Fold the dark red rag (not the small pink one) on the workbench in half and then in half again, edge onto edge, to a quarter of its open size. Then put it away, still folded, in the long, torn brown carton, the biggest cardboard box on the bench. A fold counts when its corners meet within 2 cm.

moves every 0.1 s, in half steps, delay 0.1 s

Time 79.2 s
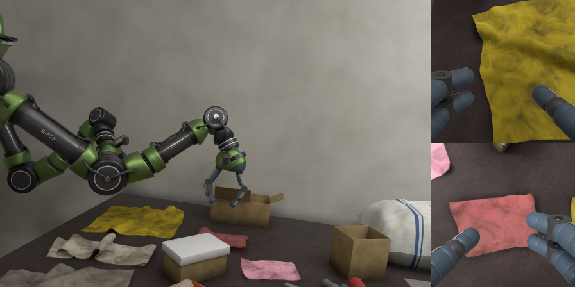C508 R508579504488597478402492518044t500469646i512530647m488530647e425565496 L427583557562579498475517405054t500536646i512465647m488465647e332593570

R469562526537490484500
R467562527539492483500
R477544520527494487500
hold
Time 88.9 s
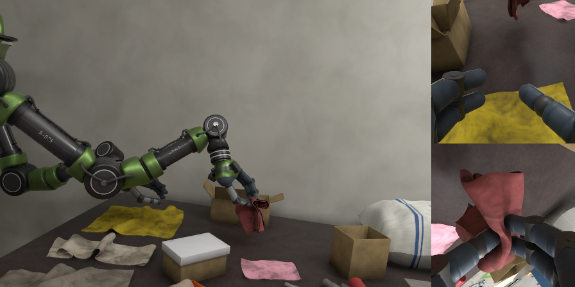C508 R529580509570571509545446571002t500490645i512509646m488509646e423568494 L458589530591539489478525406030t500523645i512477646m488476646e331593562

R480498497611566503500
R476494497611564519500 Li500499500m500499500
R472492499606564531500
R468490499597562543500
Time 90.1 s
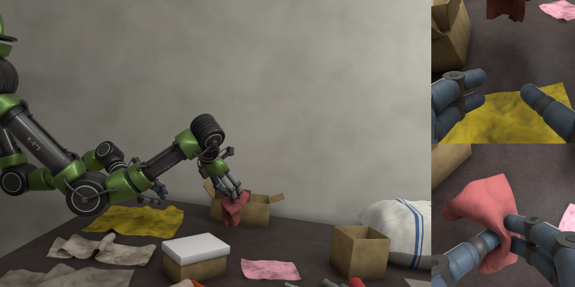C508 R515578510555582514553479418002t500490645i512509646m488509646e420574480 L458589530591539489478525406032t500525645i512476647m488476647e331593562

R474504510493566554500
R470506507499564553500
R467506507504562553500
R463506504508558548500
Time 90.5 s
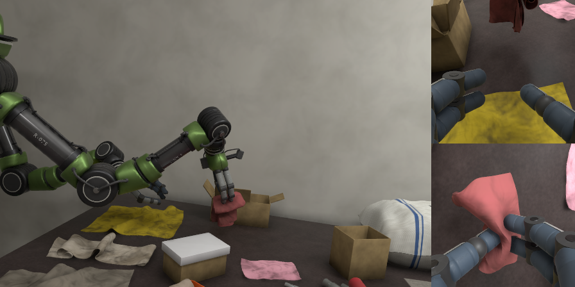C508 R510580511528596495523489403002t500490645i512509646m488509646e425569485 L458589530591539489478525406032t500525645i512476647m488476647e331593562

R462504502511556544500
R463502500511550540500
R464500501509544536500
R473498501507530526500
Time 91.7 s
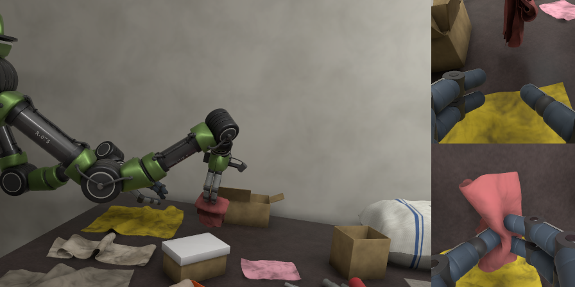C508 R500581512489599501479498402002t500490645i512509646m488509646e427566484 L458589530591539489478525406032t500525645i512476647m488476647e331593562

hold
hold
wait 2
L517502498502502495500t500498500i500502500m500502500
L538506495501502490500t500494499i500505499m500505499
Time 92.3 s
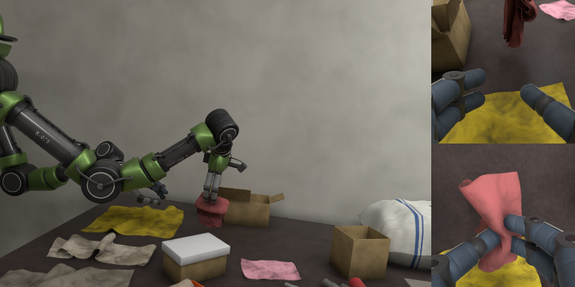C508 R500581512489599501479498402002t500490645i512509646m488509646e427566484 L458589530591539489478525406032t500525645i512476647m488476647e331593562

L553510493504502486500t500498499i500502499m500502499
L558510493505502484500t500492497i500507498m500507498
L558510493505504484500t500499500i500501500m500501500
L558510493505504484500t500494499i500504499m500504499
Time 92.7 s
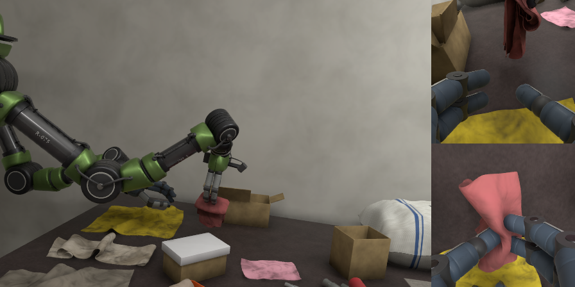C508 R500581512489599501479498402002t500490645i512509646m488509646e427566484 L467591529594532488479528406021t500519644i512481645m488481645e335592562

L558510493503504485500t500501502i500500501m500500501
L555510492504502486500t500498500i500502500m500502500
L538506495503500489500t500491497i500508498m500509498
L520502498502500495500t500499500i500500501m500500501
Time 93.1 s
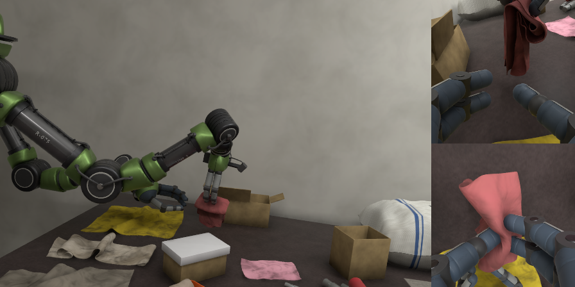C508 R500581512489599501479498402002t500490645i512509646m488509646e427566484 L477593527596524487479532407018t500518644i512482646m488482646e342588561

Lt500494498i500505499m500504499
L498498501t500505503i500497502m500497502
Lm500498501
Lt500505502
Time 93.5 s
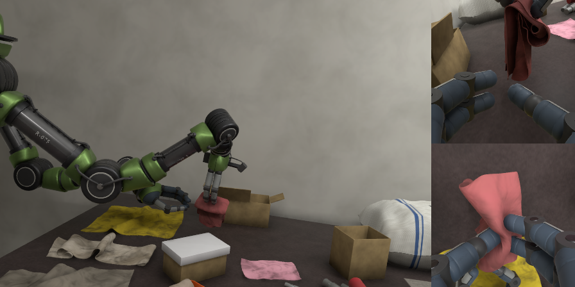C508 R500581512489599501479498402002t500490645i512509646m488509646e427566484 L479593527596523487480532408012t500514644i512485646m488485646e343587561

L506500499t500501500i500500501m500500501
L520502498i500501500
L534504495t500498499m500501499
L540506494t500495498i500504498m500504498
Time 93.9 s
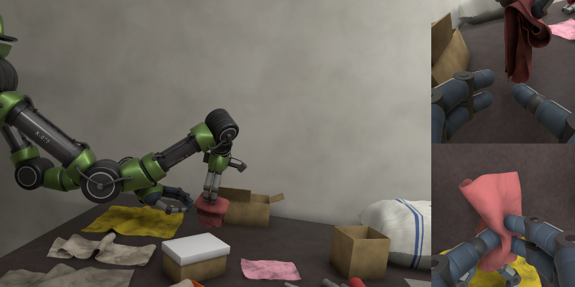C508 R500581512489599501479498402002t500490645i512509646m488509646e427566484 L481594526596523487480532408016t500517645i512484647m488484647e345586561

L537502493t500500501i500502499m500502499
L529502495t500498500i500504499m500504500
L525500495t500496499i500505499m500505499
L522500495t500501501i500499501m500499501
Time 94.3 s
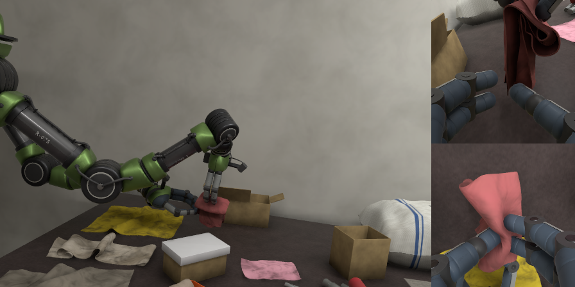C508 R500581512489599501479498402002t500490645i512509646m488509646e427566484 L487595525596523487480532408010t500515645i512487646m488487646e350582560

L516500496t500502501
L508498498
hold
L498498501
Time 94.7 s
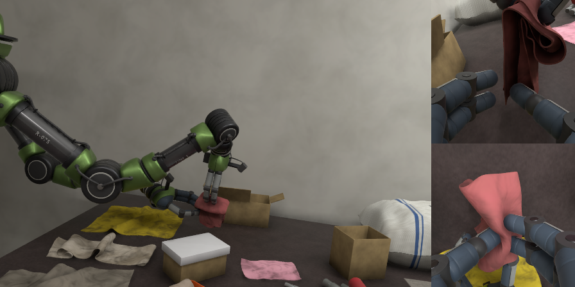C508 R500581512489599501479498402002t500490645i512509646m488509646e427566484 L490595524596523487480532408012t500515645i512486647m488486647e354580559

L498498501
hold
Lt500496500i500504500m500504500
Lt500495500i500505500m500505500
Lt500495500i500505500m500505500
Lt500495500i500505500m500506500
Lt500495500i500505500m500505500
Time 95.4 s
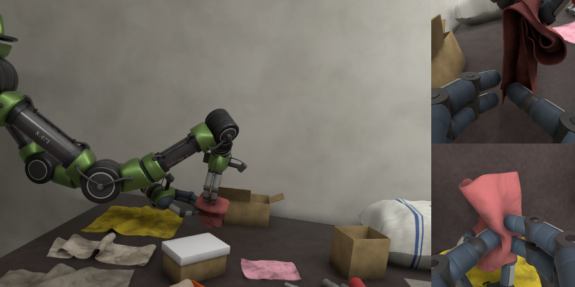C508 R500581512489599501479498402002t500490645i512509646m488509646e427566484 L490595524596523487480532408005t500511645i512490647m488490647e354580559

Lt500495500i500505500m500506500
Lt500495500i500505500m500506500
Lt500495500i500506500m500506500
Li500504499m500503499
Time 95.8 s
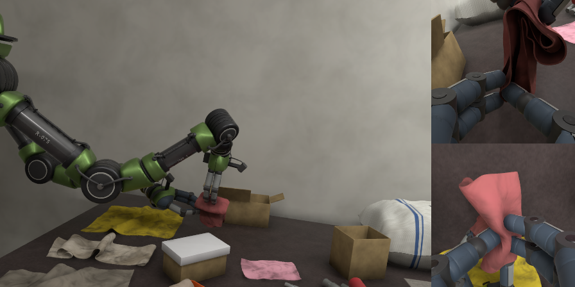C508 R500581512489599501479498402002t500490645i512509646m488509646e427566484 L490595524596523487480532408000t500507646i512494647m488495647e354580559

Lt500489495i500510496m500509496
Lt500480489i500517492m500517492
Lt500474484i500522488m500521488
Lm500520489
hold
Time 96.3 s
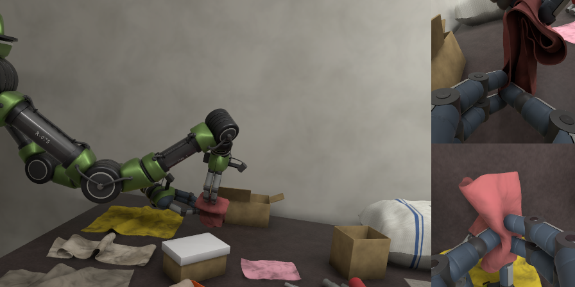C508 R500581512489599501479498402002t500490645i512509646m488509646e427566484 L490595524596523487480532408000t500505646i512496647m488499646e354580559

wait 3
L489494501
L483492502
L477490504
L478490505
L484490504
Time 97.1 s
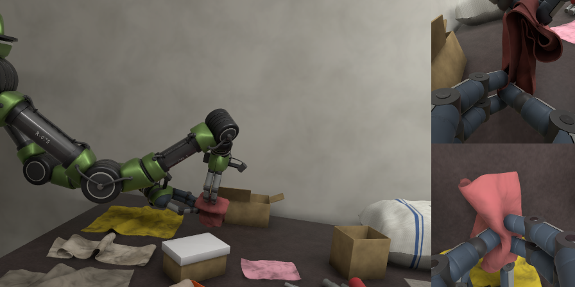C508 R500581512489599501479498402002t500490645i512509646m488509646e427566484 L488594525596523487480532408000t500505646i512496647m488499646e352581559

hold
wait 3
Rt500502499m500498499
Rt500499500i500501500m500502500
Rt500492500i500507500m500507500
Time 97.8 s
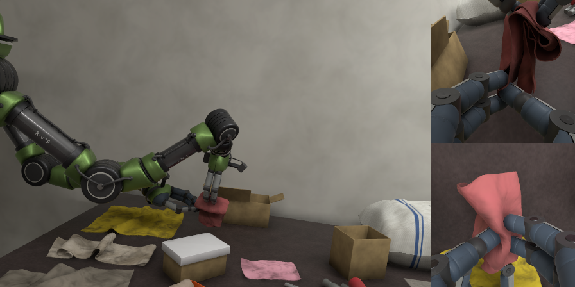C508 R500581512489599501479498402002t500490645i512509646m488509646e427566484 L487593525596523487480532408000t500505646i512496647m488499646e351582560

Rt500488501i500511501m500511501
Ri500511501m500510501
Ri500507500
hold
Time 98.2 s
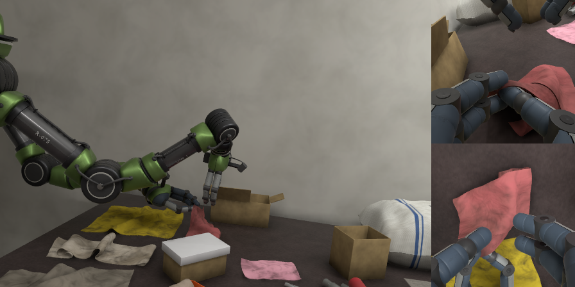C508 R500581512489599501479498402022t500479646i512519647m488519647e427566484 L486593525596523487480532408000t500505645i512496647m488499646e351582560

hold
R500496500t500497500i500504500m500504500
R508486498t500495500i500505501m500506500
R520476496t500497500i500503501m500503500
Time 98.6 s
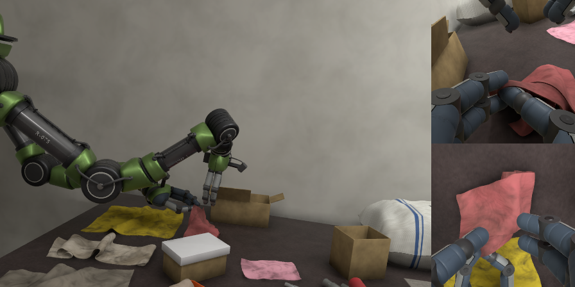C508 R500581512489599501479498402028t500477646i512522646m488522647e427566484 L486593525596523487480532408000t500505645i512496647m488499646e351582560

R536466491t500493500i500507500m500506500 L496492500
R552460490t500497500i500503500m500503500 L492484502
R564456488t500493500i500507500m500507500 L488474502
R573454487t500498500i500503500m500503500 L486466503
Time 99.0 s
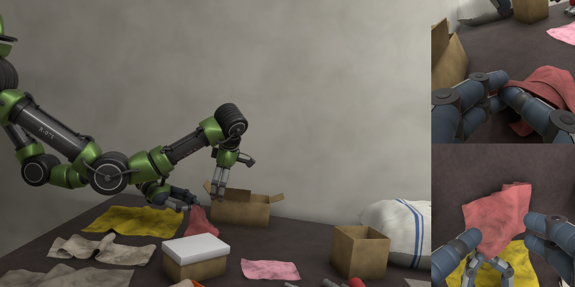C508 R507576511489599501479498402039t500471646i512527647m488527647e432560484 L486592525596523487480532408000t500505645i512496647m488499646e350582560

R570458487498500496500t500495500i500506500m500506500 L488460502497500506500
R562466489499500494500i500503500m500503500 L489456504493498513500
R551476488499500489500t500495500i500504500m500504500 L493452504487496523500
R544484489499500487500 L493448504483494532500
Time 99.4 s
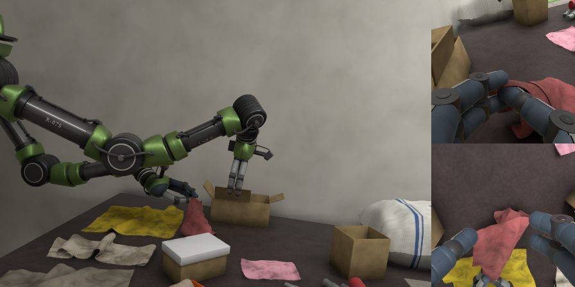C508 R519570508490600500479498402049t500467646i512532647m488532647e440547483 L484586526595527487479530407000t500505645i512496647m488499646e350583560

R536490491500500484500t500497500i500504500m500503500 L495444503480494538500
R533494493500500484500t500497500m500504500 L496444505479494541500
R530496493499500482500i500503500 L497442504479494541500
R528496494498500483500t500497500i500503500 L497440504479494541500
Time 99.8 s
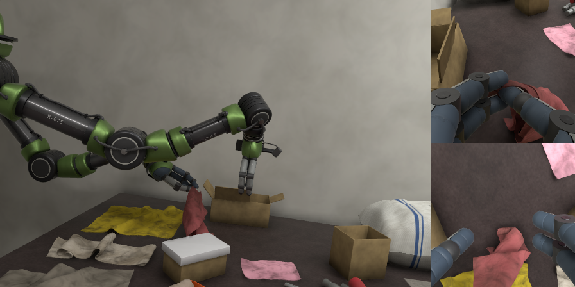C508 R526568506498600500479500402056t500463646i512536647m488536647e442542482 L484578526588546486477515404000t500504645i512496647m488499646e356578560

R522496495499500487500 L497436504483496539500
R516496496500500491500 L497430504488496536500t500477486
R508496498501500493500 L499420503496498534500
L498414501502498533500
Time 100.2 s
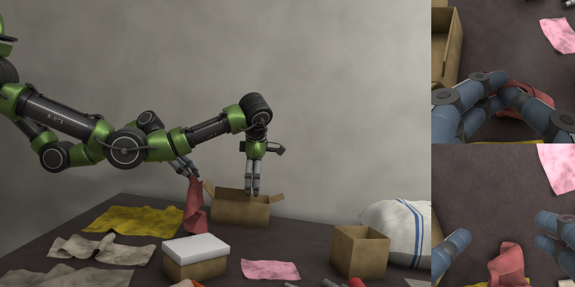C508 R530568505505600499479500402060t500461646i512538647m488537647e442542481 L483568527576563484478501402000t500504645i512496647m488499646e365569560

L498406501505500534500
R497498499500500500500 L497406499507500533500
L499404498506500531500
L499404498506500531500
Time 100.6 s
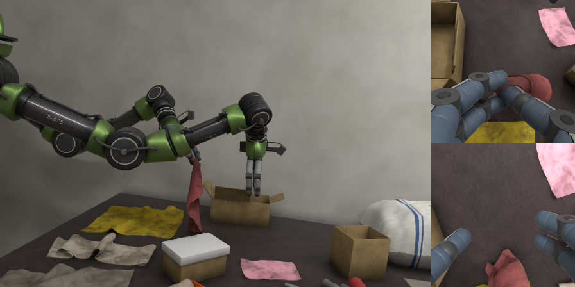C508 R530568505507600499479501402060t500461646i512538647m488537647e442542481 L483553527562577486478500402000t500504645i512496647m488499646e376555559

R496496502 L500404500506500531500
L500404500506500531500
L500404500506500531500
L498410501506500531500
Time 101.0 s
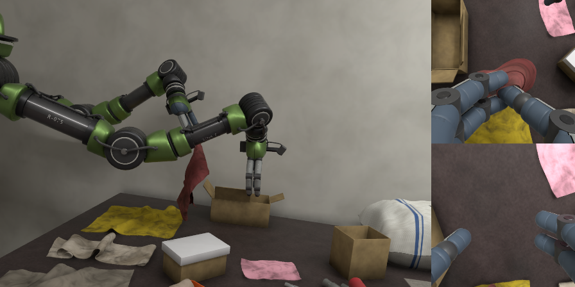C508 R530568505506600499479501402060t500461646i512538647m488537647e442542481 L484538527547588489478500402000t500504645i512496647m488499646e385534558

L496434500
L496464500
hold
L496496502500500500500
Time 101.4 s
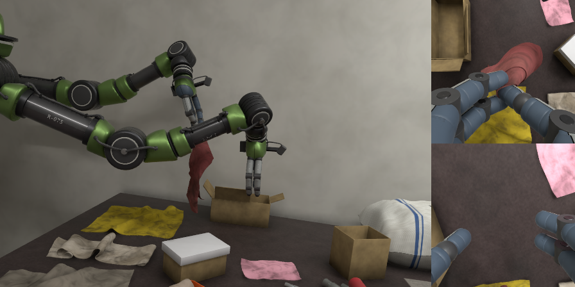C508 R530568505506600499479501402060t500461646i512538647m488537647e442542481 L483528527537593492478500402000t500504645i512496647m488499646e389514557

hold
hold
hold
hold
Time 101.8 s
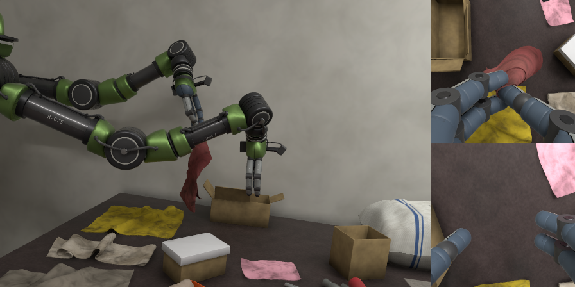C508 R530568505506600499479501402060t500461646i512538647m488537647e442542481 L484528527537593492478500402000t500504645i512496647m488499646e389514557

hold
L494498501
hold
hold
